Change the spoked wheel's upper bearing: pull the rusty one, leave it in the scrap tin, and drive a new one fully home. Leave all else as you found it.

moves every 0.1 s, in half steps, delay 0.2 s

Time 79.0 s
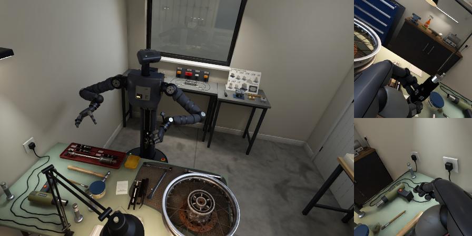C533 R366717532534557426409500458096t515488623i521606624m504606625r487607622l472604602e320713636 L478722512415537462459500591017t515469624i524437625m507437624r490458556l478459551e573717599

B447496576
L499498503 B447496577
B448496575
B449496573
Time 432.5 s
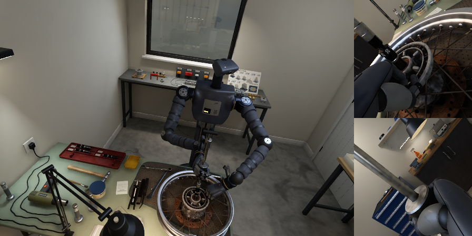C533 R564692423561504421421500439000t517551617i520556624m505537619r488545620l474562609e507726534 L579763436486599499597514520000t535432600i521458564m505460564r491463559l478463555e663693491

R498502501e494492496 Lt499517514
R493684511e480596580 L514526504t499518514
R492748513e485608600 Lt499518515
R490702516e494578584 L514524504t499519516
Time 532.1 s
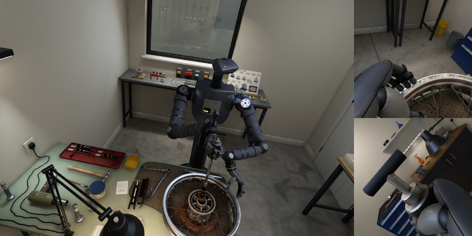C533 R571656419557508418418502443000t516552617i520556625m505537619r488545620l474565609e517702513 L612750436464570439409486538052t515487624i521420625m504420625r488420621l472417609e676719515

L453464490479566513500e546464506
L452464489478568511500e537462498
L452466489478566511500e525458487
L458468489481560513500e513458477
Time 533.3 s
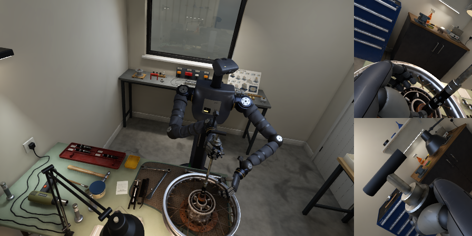C533 R572656419557509418418502443000t516552617i520556625m505537619r488545620l474565609e517702513 L588734432410543493492501600052t515487624i521420625m504420625r488420621l472417609e690699509

Lt500502500i500497501m500499500
Lt500509501i501489502m500494501r500511497l501504500
Lt500518500i501484501m501485501r501531482l503521496
Lt500522499i502480499m502478500r502537462l506541478
Lt500517498m502480499r502528452l506539458
Li501491498r501511464l503521457
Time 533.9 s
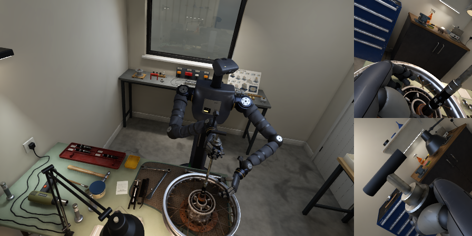C533 R572656419557509418418502443000t516552617i520556625m505537619r488545620l474565609e517702513 L588734432410543493492501600076t515499625i522407627m505410627r488441611l475431607e690699509

Rt505527481i500476488 Lr501502482l501504473
Rt505525480i500478489 Ll500499490
Rt505526481i500477488m500499499r501497499 Lt500498501i500502501m500502500r500500498l500500497
Ri501476488 L497498503t500490501i500510501m500511500
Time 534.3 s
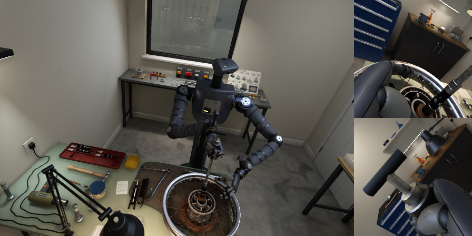C533 R572656419557509418418502443000t516552617i519557625m505537619r488545620l474565609e517702513 L588734432410543493492501600096t515512623i523394624m506394625r490460568l479461562e690699509

L492500503t500489501i500511501m500512500
Rt505527482 L486504503500502500500t500487501i500512500m500511500
L480508502i500510500m500512500
L471512501i500511500m500512500
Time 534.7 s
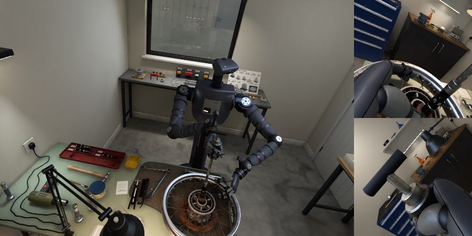C533 R572656419557509418418502443000t516552617i519556624m505537618r489545620l474565609e517702513 L586735432410543493492500600084t515504624i523405626m506404625r490460566l478461560e689699509

L466514501501500502500i500510500m500511500
L466514501t500499498i500504500m500505500
L466514501t500493499i500503500m500503500
L467512502498502501500t500491500
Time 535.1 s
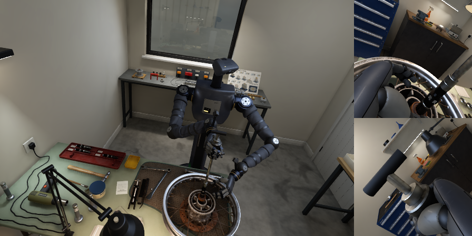C533 R572656419557509418418502443000t516552617i519556624m505537618r489545620l474565609e517702513 L580738431410543494493500600064t515496625i523418626m506418626r490460566l478461560e684703507

Ri500476488m500500501l498498500 L471512501t500498500i500504499m500503499r500499499l501499499
L475510502500500500500t500499500i500501500m500501500r500499500
L478508503t500498500i500501500m500501500
L480506502t500491499i500502500m500503499r500500499l500500499
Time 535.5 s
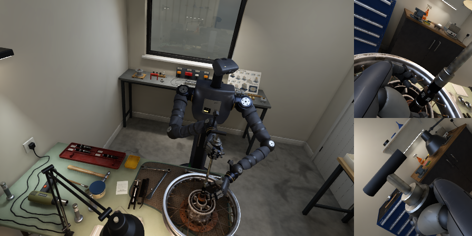C533 R572656419557509418418502443000t516552617i520556624m505537619r489545620l474565609e517702513 L573741430410542495494500600054t515490625i523421625m506420625r490460566l479461560e678707506

L484504503t499500500i501500500m500499500r500501500l500501500
L489502504t500499500m500499500r500501500
L494500502t500502500i500498500r500500501
L497498503
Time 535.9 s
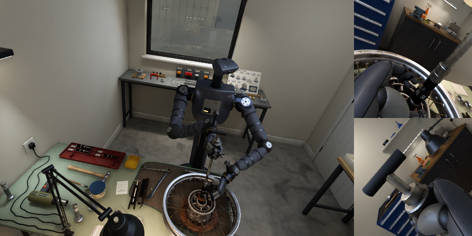C533 R571656419557509418418503443000t517552617i521556624m505537619r489545620l475565609e517702513 L569743430410542495494500600050t515486624i524421625m506421625r490460566l479461559e674710505

hold
hold
Lt500493500i500507500m500506500
Lt500487500i500512500m500512500
Li500512500m500512500
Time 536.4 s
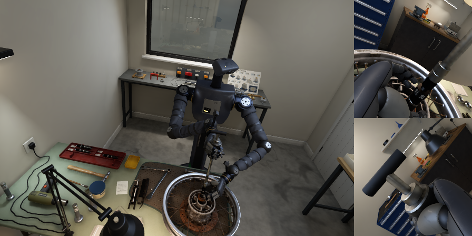C533 R572656419557509418418503443000t516552617i521556624m505537619r489545620l475565609e517702513 L568744430410542495494500600052t515487624i523420625m506420625r490460566l479461560e673710505

Lt500489500i500512500m500512500
Lt500490500i500512500m500512500
Lt500490500i500505500m500507500
Lt500500499i500502499m500501499
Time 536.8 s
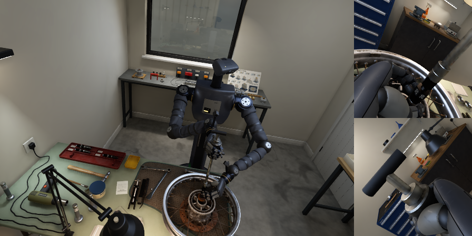C533 R572656419557509418418503443000t517552617i521556624m505537619r489545620l475565609e517702513 L568744430410542495494500600024t515473624i524434626m506435625r490460566l479461560e673710505

Lt500494497i499503498m500501498r500500499l500499499
Rt505527482i498477488m500499499r500497498l496498500 Lt501489496i499507498m500505497r500500497l501500498
Lt501485496i499508498m500506498l501500497
Lr500500497l501500497
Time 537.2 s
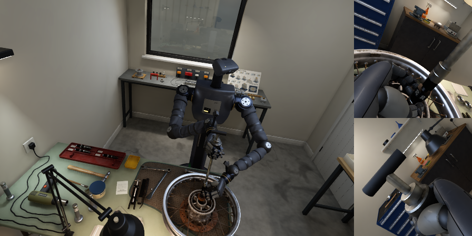C533 R571656419557509418418503443000t517552617i521556624m505537619r489545620l475565609e517702513 L568744430410542495494500600021t515472624i524436625m506437625r490460566l479461559e673710505

Rr500499500l497497500 Lm499506498r500500497
Lr500500497l501500497
L501498502r500500497l500500498
L500498500
L501496497m500506498r500499497l500499498
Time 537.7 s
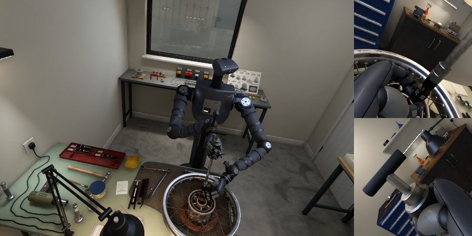C533 R571656419557509418418502443000t516552617i521556624m505537619r488544619l474565609e517702513 L568744430410542495494500600019t515471624i524437626m506437625r490460562l479461555e673710505

L503496495
L501498491
L501496491r500499498l500499499
L502496493
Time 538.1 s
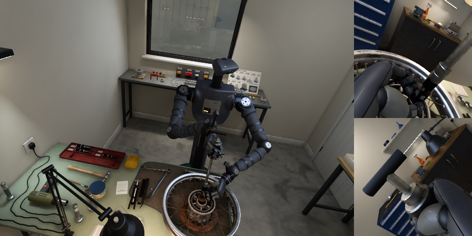C533 R572656419557508418418502443000t516552617i521556624m505537619r488545619l474565609e517703513 L568744429410542495494500600019t515471624i524437625m506438625r490460558l479460553e673709504

L501496496
L501496497t502486496r499499499l500499499
L502496499
hold
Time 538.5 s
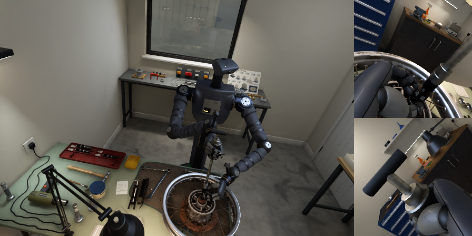C533 R572656419557507418418501443000t516552617i521556624m505537618r488545620l475565609e517703513 L568744427410542495494500600019t514472624i524437625m506438625r490459557l479459552e672708503

Lr500498499
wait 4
L501496502
hold
hold
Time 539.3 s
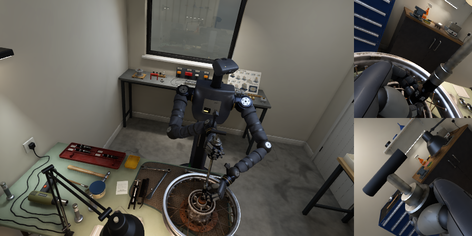C533 R572656419557507418418501443000t516552617i521556624m505537618r488545620l475565609e517703513 L568744426410542495494500600019t514472624i524438625m506438625r490457556l478458551e671708503

Lt503485496m500505498
L501496502
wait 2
R500492506 L499498504
R500494506 L499500504
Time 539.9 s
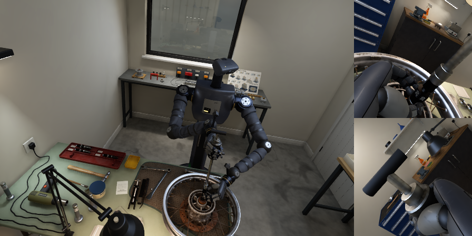C533 R572656419557507418418501443000t516552617i521556624m505537618r488545620l475565609e517703513 L568744426410542495494500600019t515472624i524438625m506438625r490457556l478458551e671708502

R500496506 L501502504
R498498507 L501502504
R499500509 L501502502
R501500508 L501502502
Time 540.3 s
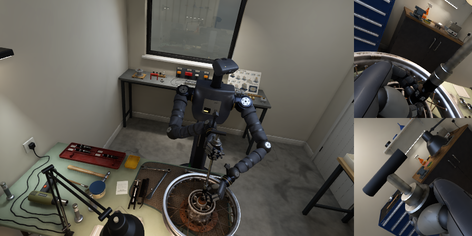C533 R572657419557507418418501443000t516552617i521556624m505537618r488545620l475565609e517703513 L568744426410542495494500600019t515472624i524438625m506438625r490457556l478458551e671708503

R500500506 L501502504t504485496
R500500506 L501502504
R500500506
R500498506 L499498503
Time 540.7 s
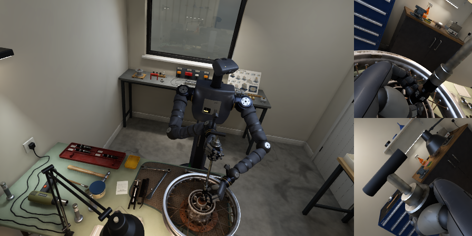C533 R572658419557507418418501443000t516552617i521556624m505537618r488545620l475565609e517705514 L569746426410542495494500600019t515472624i524438625m506438625r490457556l478458551e671709503

R498500507t505528482i499476488r501498499l498496500
R497500509 L501496504
R496500512e494498500
R497500511e494498500
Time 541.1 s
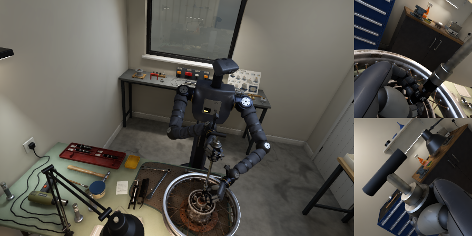C533 R572659419557508419418500442000t516552617i520556624m505537619r488545619l475565609e517705514 L568747426410542495494500600019t515472624i524438625m506438625r490457556l478458551e670709503

Re496498499
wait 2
Lt502489497i499505499m500503499
Rr500499500l496496499 Lt501496499i500502499m500501499
Lt500501500i500499500m500499500
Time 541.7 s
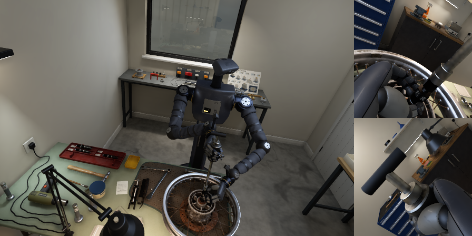C533 R572659419558508419418501442000t516552617i520556625m505537619r489545619l475565609e516705514 L568747426410542495494500600019t515472624i524438625m506438625r490457556l478458551e670709503

Lt500502500i500498500m500498500
L499496504t500503500i500496500m500496500
Lt500503500i500495500m500495500
Lt500511499i500487500m500487500r500502504l500502504
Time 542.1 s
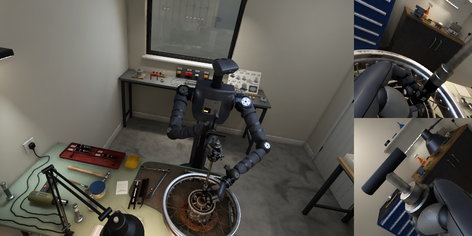C533 R572659419557508418418501442000t516552617i520556625m505537619r489546620l475565609e516705514 L569747425410542495494500600024t515475625i524437625m506437625r490457556l478458551e670709503

Lt500514500i500483500m500483501l500501503
Lt500511500r500502507l501502506
Ll500500503
Lr500500502l500500503
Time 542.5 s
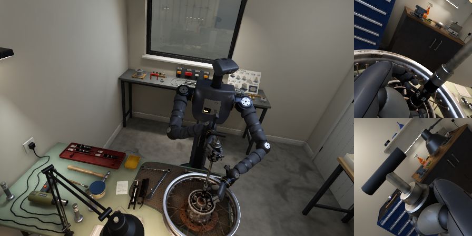C533 R572659419557508418418501443000t516552617i520556625m505537619r489546620l475565609e517705514 L569747425410542495494500600050t515487624i524421625m506422625r490459559l478460554e670709503

Rt506528481r500498499l496498500 Lr500500502l500500502
Lr500501503
L508492506
L519488506r500500502l501500501
L534480508r500500501
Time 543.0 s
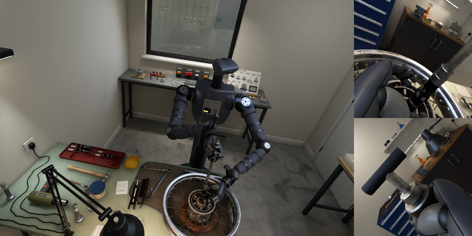C533 R572659419557508418418501443000t516552617i520556625m505537619r488545620l475565609e517705514 L569747425410542495494500600057t515490624i524417625m506418626r490459564l478460558e670709503

R497500509 L547472508
R497508511 L561462507l500501501
R496520512 L570456508
R496536512e490520514 L573442505
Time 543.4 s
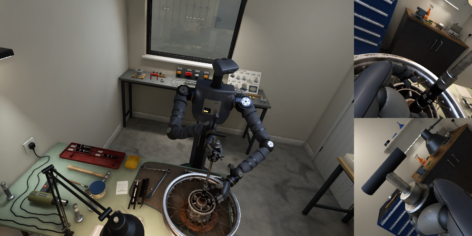C533 R572659419557508418418501442000t516552617i520556625m505537619r488545619l475565609e517705514 L576743426410542494494500600057t515490624i524417625m506418626r490460566l479460559e677706504

R496552512e490528520 L571430504
R496570512e490536528 L567412499499500498500
R496580512m500498499r500499500l495497500e489540531 L563400494500498494500
R496582514e490538533 L556396492500492481500
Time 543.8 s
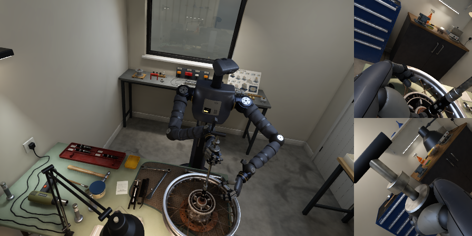C533 R572667419558508419418501442000t516552617i520556625m505537619r488545619l475565609e516709517 L592731426410542494494500600057t515490624i524417625m506418626r490460566l479461560e690692506

R494578515e492534532 L549398490501484470500e523382505
R494576515e494532532 L542390488504480454500e508394504
R494582515e494532532 L535384492511480437500e487392494
R494578515e495528529 L530376501519486430500
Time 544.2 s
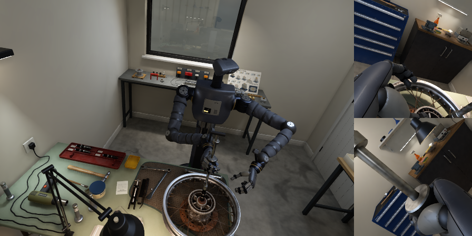C533 R572684419558507419418500442000t516552617i520556625m505537619r488546620l475565609e515718524 L605710422416553488487501599057t515490624i524417625m506418626r490460566l479461560e698666506

R492566515e496524525 L526374508527494428500
R492552515e496516518 L521372520535506434500
R492540515e494510515 L516372530542518442500
R494530515e495506510 L511384534544524454500
